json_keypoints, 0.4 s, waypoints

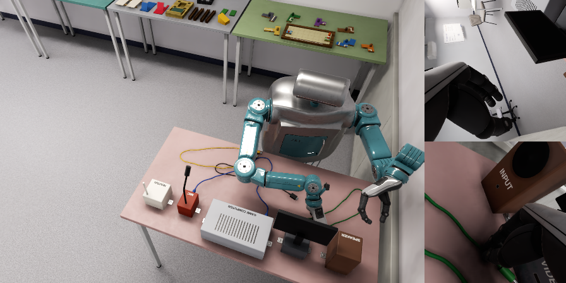R 570 21 16, 3 -6 -100, 93 36 0, 0, tips 15 39 125, 21 52 126, 4 52 127. L 686 110 373, 76 7 -65, -9 100 0, 30, tips 15 -24 124, 21 -69 126, 4 -69 125. Base. Camera 1155 -357 1286, -63 -6 -77, -8 100 -1
{"right": {"points": [566.5, 28.6, 135.4, 560.4, 17.5, 15.7, 579.0, 24.6, 15.7], "thumb": [15.5, 38.5, 125.3], "index": [21.2, 51.9, 126.1], "middle": [4.2, 51.7, 126.5]}, "left": {"points": [595.0, 101.9, 450.2, 683.8, 135.3, 372.7, 688.3, 85.4, 372.5], "thumb": [15.2, -24.2, 124.1], "index": [21.1, -69.0, 125.6], "middle": [4.2, -69.5, 125.2]}, "base": [0.0, 0.0, 0.000]}

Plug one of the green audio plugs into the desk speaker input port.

{"right": {"points": [551.9, 56.3, 135.9, 545.5, 45.0, 16.1, 564.2, 52.1, 16.1], "thumb": [16.5, 58.4, 118.4], "index": [19.8, 37.7, 120.5], "middle": [4.5, 43.2, 122.7]}, "left": {"points": [595.2, 102.0, 450.0, 684.0, 135.4, 372.4, 688.6, 85.6, 372.3], "thumb": [15.3, -23.9, 124.5], "middle": [4.2, -68.9, 125.4]}, "base": [-0.2, -0.2, 0.000]}
